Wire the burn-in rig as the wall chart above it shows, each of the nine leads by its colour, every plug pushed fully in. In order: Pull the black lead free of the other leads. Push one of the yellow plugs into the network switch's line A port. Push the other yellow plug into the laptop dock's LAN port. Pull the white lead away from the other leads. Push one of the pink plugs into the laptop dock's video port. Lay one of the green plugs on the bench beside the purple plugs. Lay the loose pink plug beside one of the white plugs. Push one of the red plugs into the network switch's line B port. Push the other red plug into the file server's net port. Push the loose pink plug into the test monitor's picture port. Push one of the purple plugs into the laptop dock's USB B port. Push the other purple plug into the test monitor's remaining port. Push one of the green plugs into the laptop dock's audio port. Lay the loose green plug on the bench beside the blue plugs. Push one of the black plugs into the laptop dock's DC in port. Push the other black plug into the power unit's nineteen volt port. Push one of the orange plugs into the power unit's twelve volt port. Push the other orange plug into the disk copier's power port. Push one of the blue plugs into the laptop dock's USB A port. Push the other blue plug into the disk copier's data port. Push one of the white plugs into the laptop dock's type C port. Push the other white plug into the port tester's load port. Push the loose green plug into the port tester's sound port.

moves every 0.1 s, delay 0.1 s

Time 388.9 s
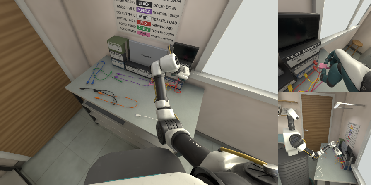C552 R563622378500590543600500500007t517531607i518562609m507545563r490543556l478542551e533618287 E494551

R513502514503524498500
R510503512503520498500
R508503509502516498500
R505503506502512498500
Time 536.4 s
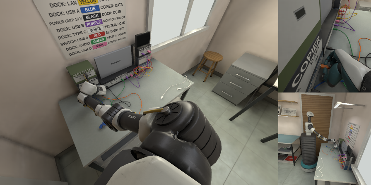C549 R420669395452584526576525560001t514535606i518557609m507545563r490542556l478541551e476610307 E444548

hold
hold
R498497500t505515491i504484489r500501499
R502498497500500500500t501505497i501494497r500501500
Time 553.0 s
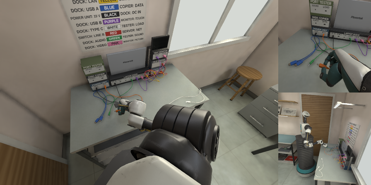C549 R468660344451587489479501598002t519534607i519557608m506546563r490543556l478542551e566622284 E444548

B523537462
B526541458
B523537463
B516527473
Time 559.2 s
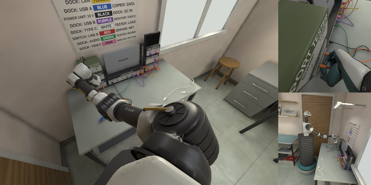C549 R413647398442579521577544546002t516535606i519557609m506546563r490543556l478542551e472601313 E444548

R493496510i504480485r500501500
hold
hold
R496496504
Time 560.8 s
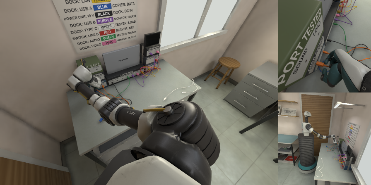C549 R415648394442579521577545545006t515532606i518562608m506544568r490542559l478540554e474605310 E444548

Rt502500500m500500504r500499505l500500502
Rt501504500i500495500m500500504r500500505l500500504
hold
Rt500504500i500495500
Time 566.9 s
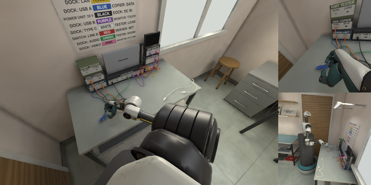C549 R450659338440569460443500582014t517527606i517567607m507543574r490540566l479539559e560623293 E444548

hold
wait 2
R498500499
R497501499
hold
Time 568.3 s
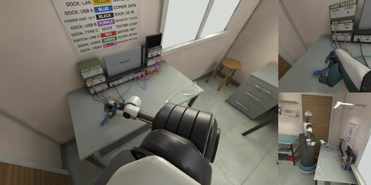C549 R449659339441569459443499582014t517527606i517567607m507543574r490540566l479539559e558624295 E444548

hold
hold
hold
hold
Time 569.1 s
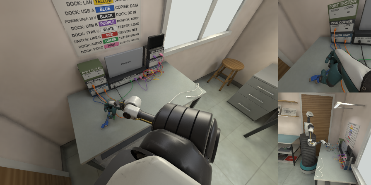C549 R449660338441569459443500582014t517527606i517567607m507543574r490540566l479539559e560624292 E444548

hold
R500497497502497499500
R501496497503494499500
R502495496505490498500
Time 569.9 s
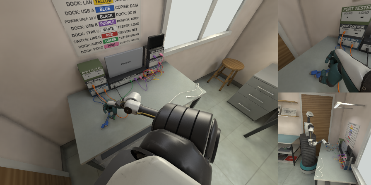C549 R452658335456577455424494565014t517527606i517567607m507543574r490540566l479539559e562619300 E444548

R501503496507475495500
R497509501505476495500
R493514505503477495500
R491517505501479496500
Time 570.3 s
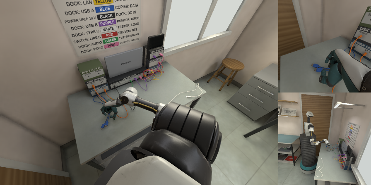C549 R453661334479584450406496534014t517527606i517567607m507543574r490540566l479539559e556618308 E444548

R491518504500483497500
R493515501500488498500
R495509499500492499500
hold
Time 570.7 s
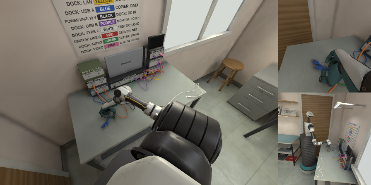C549 R450669335493584447401500512014t517527606i517567607m507543574r490540566l479539559e540624309 E444548

R499500499500499500500
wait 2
R500498499
hold
R500497498501501500500
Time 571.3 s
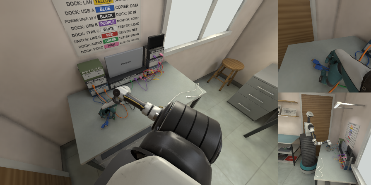C549 R450669335495584446400500509014t517527606i517567607m507543574r490540566l479539559e537624309 E444548

R501495496503503500500
R501492493506506501500
R501489489509509502500
R501489486509514503500
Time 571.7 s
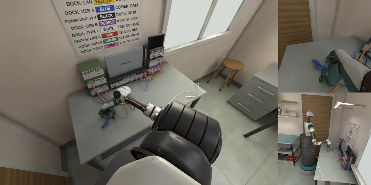C549 R450668334492587451401499514014t517527606i517567607m507543574r490540566l479539559e541624307 E444548

R501492485507519503500
R499497487503521503500
R496503490497521502500
R494507494493519501500
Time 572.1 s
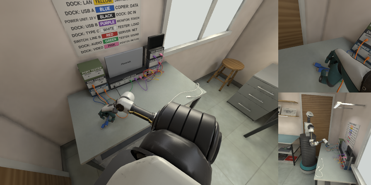C549 R450665330478590463408493538014t517527606i517567607m507543574r490540566l479539559e550627295 E444548

R493509499491515500500
R493508502492510499500
R494505502494506499500
R496502501496504499500
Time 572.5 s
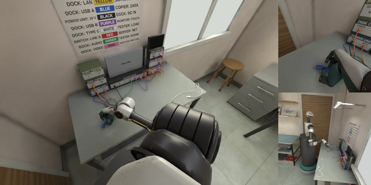C549 R447668329469586459419498558014t517527606i517567607m507543574r490540566l479539559e548630288 E444548

hold
R499499499
hold
hold
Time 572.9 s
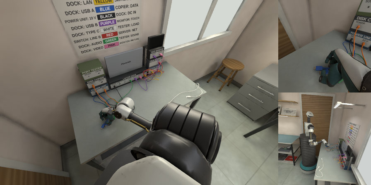C549 R446669329468584457421501561014t517527606i517567607m507543574r490540566l479539559e546631287 E444548

R494505492
R490511486500499501500
R491513487
R495512493
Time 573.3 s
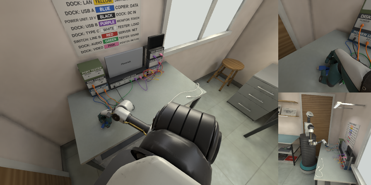C549 R444673326467584457420500560014t517527606i517567607m507543574r490540566l479539559e543633283 E444548

R498509498
R500506500
R500502500
hold
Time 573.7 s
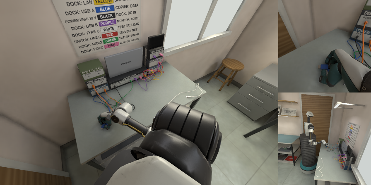C549 R443676325467584457420499560014t517527606i517567607m507543574r490540566l479539559e541634281 E444548

hold
Rt501505500i501495500
hold
Rt500504500i500495500
Rt500502500i500495500
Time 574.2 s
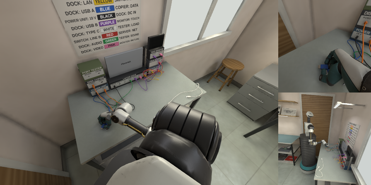C549 R443676325467584457420499560008t518531607i518563608m507543574r490540566l479539559e541634281 E444548

Rt499498500i500499500
Rt500506496i501492496m500500499r500500499l500500499
Rt501515492i503484491m500500497r500500497l500500497
Rt502521489i504480487
Ri503480487m500500497r500500497l501501498
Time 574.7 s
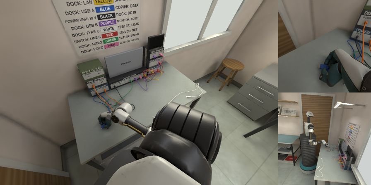C549 R443676325467584457420500560005t518532605i520560608m507543573r490540564l478540558e541634281 E444548

Rt502520489m500500497r500500497l501501498
R500500499m500500497l501501498
R500499499t503521488i504479487m500500497r500500497l500500498
R500496500m500500497l500500498
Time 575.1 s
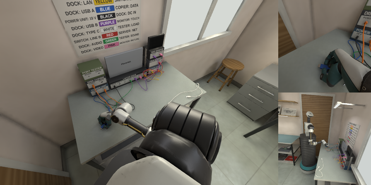C549 R443676325467584457420499560004t517533606i519560608m507543569r490540561l479541555e541634281 E444548

R500493499t503521487m500500497r500501497l500500498
R500492499t503518489i504482489m500500497l500501498
Rt502514492i503486492m500500497r500501497l500501498
Rt501511494i502489494m500501498r500501498l500501498
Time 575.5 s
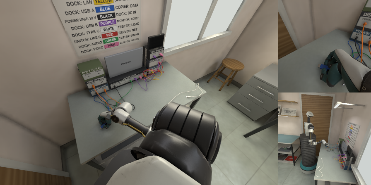C549 R443674325467584457420500560004t517532607i518560609m507543565r490541558l478541552e542633281 E444548

Rt501511494
Rm500502499r500502499
hold
hold
R499502500
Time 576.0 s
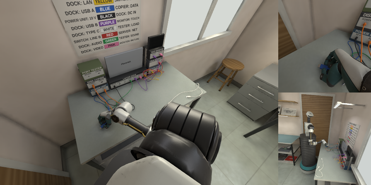C549 R443674325467584457420500560005t517532607i518559609m507545562r490543555l478542550e542633281 E444548

R499505500
R499506499
R499503499m500500501l500500501
Rt501507496i501493496m500499503r500499502
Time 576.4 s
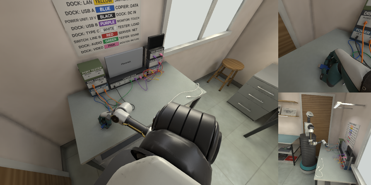C549 R443676325467584457420500560006t517532607i518559608m507545562r490543555l478542550e541634281 E444548

Rt501500499i500501498m500499506r500499503l501498505
Rt500495499i499507499m500498508r500497507l501497506
Rt500494501i499508500m499500506r500498508l501498507
R499500500t500495501m499500506
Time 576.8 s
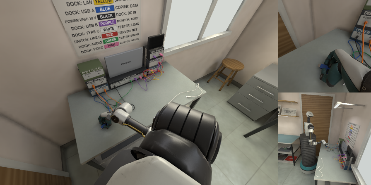C549 R443676325467584457420500560007t518531606i518562607m507544568r490541559l479540555e541634281 E444548

Rt500498500i500502500r500501503
Rt500500499m500500502l500500502
R499499499r500500502
hold
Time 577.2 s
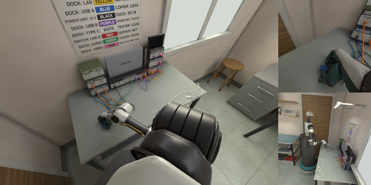C549 R443676325467584457420500560015t517526607i517568608m506544574r490540565l479539559e541634281 E444548

R499498500
R502493503r499500501
R505487507
R507483509
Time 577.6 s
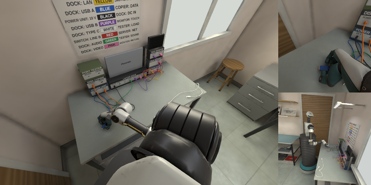C549 R444675326467584457420500560014t517527606i517568607m506544574r490540567l479539560e542633282 E444548

R507484509r500500499l500500499
R504489505
hold
hold
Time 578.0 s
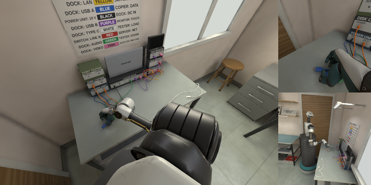C549 R446669329467584457420500560014t517527606i517568607m506544574r490540566l478539560e546631288 E444548

hold
R495505491501501500500
R493512484500503500500
R494514485
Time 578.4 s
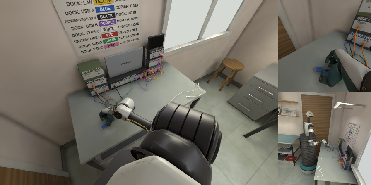C549 R446670328467584457420499561014t517527606i517568607m506544574r490540566l478539559e545632285 E444548

R497512492500501499500
R499509498
R499505500
R499503500
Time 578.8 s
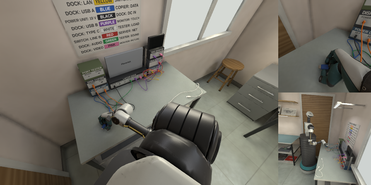C549 R444676324467584458422500562014t517527606i517568607m506544574r490540565l478539559e542634279 E444548

R500503499500500500500
Rr500501502
hold
Rt500505500i500495500
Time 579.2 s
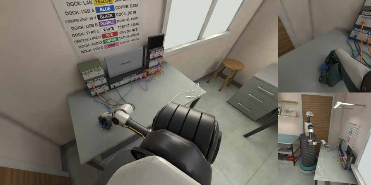C549 R444676325466585459422499562014t517527606i517568607m506544574r490540565l478539559e542634279 E444548

hold
Ri500495500r500500501
Ri500495500
Rt500501500i500495500
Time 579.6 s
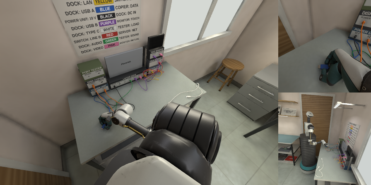C549 R444676325466585459422499562008t517531606i518563608m506544574r490540565l478539559e542634279 E444548

Rt501501498i501496498
Rt501511495i502488494m500500498r500500499l501501498
Rt502519490i504482489m500500497r500500497
Rt502521489i504481488m500500497l501500497
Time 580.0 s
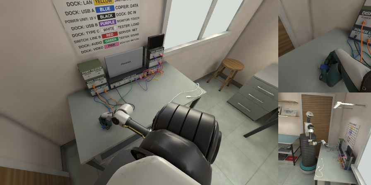C549 R444676325466585459422499562006t518531606i518560607m506544573r490540564l479539559e542634279 E444548

Ri504480488m500500497r500500497l500500498
R500501498t502521488m500500497r500500497l500500498
R500500498m500500497l500500498
R500498498t502522487i504480487m500500497r500501497l501501498
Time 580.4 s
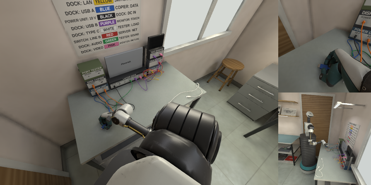C549 R444676324466584458422499562005t519532607i519560608m506544569r490540561l479540556e542634279 E444548

R500494498
R499491499t501521488i504481488m500500497r500501498l500501498
R499493499t500517490i503485491m500500497r500501498l500500498
Rt500512493i502489494r500501497l500500498
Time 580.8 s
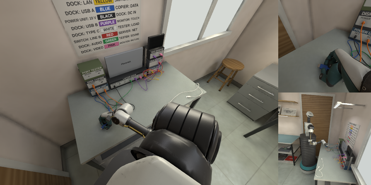C549 R444675324466584458422500562005t519532608i518559608m506544566r490541558l479541553e543634279 E444548

Rt500511494m500501498l500501498
Rr499501499
Rr499502500
hold
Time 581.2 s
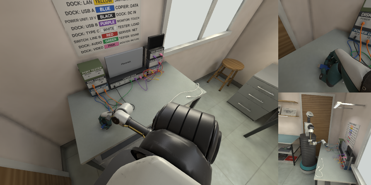C549 R444674324466584458422500562005t519532607i518559608m506545562r490543555l478542551e543634279 E444548

R499497500500501500500
R500491501500503500500
R501482502500505501500
R502471504500509501500
R504462508500512502500
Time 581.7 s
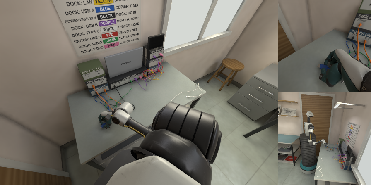C549 R445670325464584459424500566005t519532607i518559608m506545562r490544556l478542550e544633279 E444548

R506455515500517502500
R509452522500521502500
R512458529500524502500t500514493i502487493
R513468534500526502500t500516491i503485491
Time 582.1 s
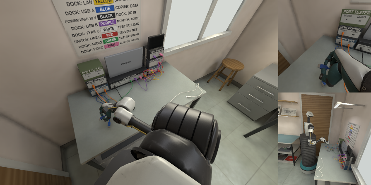C549 R447653332453583469442498582005t519532607i518559608m506545562r490544556l478542550e549631282 E444548

R514477538500526501500t501518490i504484490
R514484540501526501500t501520488i504482488
R515491542501527501500t502522487i505480487
R515495542501527500500t502523486i505479486
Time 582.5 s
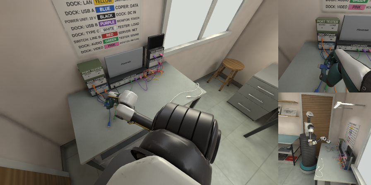C549 R453642348443582489476497597005t518532607i518559608m506545562r490544556l478542550e552629289 E444548

R514498542501527499500
R514500543501527499500
R513504542500527500500
R513506542500527499500
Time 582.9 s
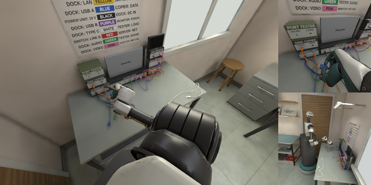C549 R459641367443581512515496599005t518532608i518559609m506545562r490544556l478542550e547629294 E444548

R511509542501527498500
R510512542501527498500
R508518541500527498500
R505524541499527498500
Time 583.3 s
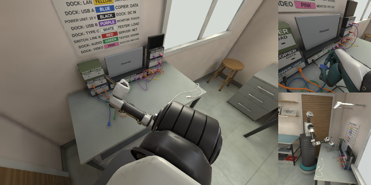C549 R464644383451581530547495588005t519532608i518559609m506545562r490544556l478542550e535630299 E444548

R502530538499525499500
R499534534498522499500
R497534528498519498500
R495529521498515499500
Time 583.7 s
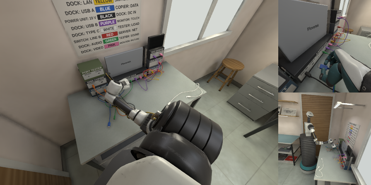C549 R467657403467583546578496563005t519532608i518559609m506545562r490544556l478542550e516628305 E444548

R496523513499511499500
R497516507499507499500
R498507502499504500500t501522486i504481486
R500501500t500517490i503484490r500500499
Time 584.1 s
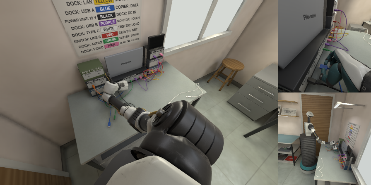C549 R466667410477584549587496548005t519532608i518559609m506545562r490544556l478542550e503622309 E444548

R500499499500500500500t500512493i503488493m500501499l500501499
Rt499511494i501489494
Rt500511494l500500501
Rm500500501
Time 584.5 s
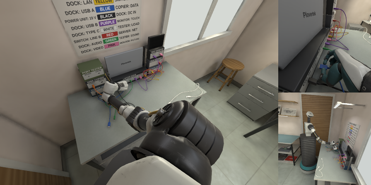C549 R466668410477584549588496547005t518532607i521559609m506546562r490543555l478543550e502622310 E444548

hold
hold
R499496501501498500500
R498495503502496500500
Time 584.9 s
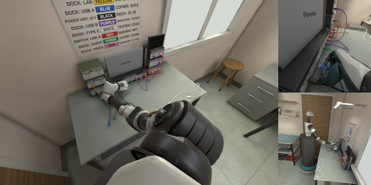C549 R466668410477584549588496547006t518532608i518559609m506546563r490543555l478542551e502622310 E444548

R498495504
R498497503
R497497503
R498498503
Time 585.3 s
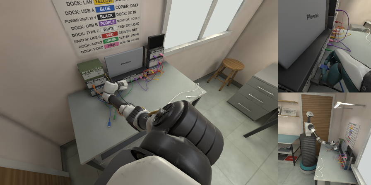C549 R465667412476583549586495550006t518532608i518559609m506546563r490543555l478542551e501621310 E444548

hold
Rt501512494i503488492m500499500r500500501
Rt501514492i503486490
R499498500500499500500t502516491i503484489
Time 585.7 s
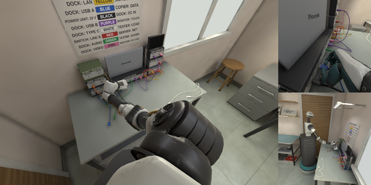C549 R464667413476584549586495550006t518532608i519559609m506545563r490543555l478542551e500621311 E444548

Rt502519489i501483488
Rt503521487i502481487
Rt504523486i504480486
hold
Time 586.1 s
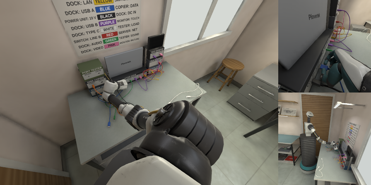C549 R464667413475584549586495551005t517532608i519559608m506545563r490543556l478542551e500621311 E444548

R499498500t504523485i504480486
R498497503
R497496505
R495496507500500500500
